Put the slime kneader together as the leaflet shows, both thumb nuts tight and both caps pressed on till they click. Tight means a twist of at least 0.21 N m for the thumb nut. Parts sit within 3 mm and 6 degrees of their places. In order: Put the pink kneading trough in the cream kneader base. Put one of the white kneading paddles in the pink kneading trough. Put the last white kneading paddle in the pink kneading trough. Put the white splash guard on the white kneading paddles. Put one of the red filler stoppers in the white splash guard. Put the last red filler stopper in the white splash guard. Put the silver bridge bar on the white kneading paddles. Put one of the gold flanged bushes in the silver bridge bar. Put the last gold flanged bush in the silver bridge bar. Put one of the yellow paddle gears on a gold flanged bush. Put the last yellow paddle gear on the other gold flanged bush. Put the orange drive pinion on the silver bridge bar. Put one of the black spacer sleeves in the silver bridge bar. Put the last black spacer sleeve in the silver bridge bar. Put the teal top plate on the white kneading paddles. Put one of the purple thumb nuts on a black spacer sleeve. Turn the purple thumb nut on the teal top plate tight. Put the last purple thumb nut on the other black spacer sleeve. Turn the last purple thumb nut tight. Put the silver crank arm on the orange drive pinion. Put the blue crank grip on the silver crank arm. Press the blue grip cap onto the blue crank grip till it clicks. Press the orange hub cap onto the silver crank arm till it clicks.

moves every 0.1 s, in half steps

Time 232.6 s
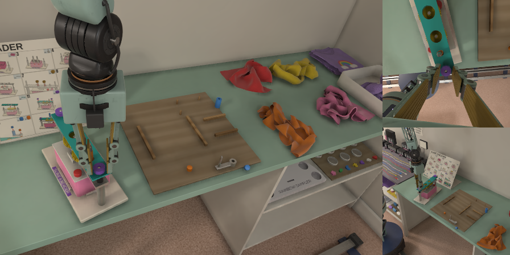C541 R465651379500600500595500530034e453453348

R500500500500416500500
R500500500500414500500
R500500500500414500500
R500500500500414500500
R500500500500416500500
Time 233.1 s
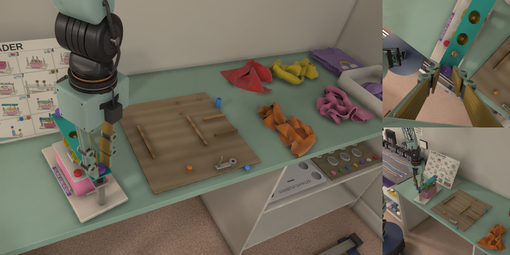C541 R465651379500600500548500588034e453453348

R500500500500414500500
R500500500500414500500
R500500500500416500500
R500500500500416500500
R500500500500414500500
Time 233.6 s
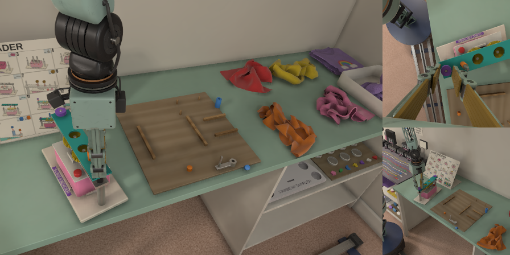C541 R465651379500600500474500597034e453453348

R500500500500414500500
R500500500500430500466
R500500500500462500500
hold
hold
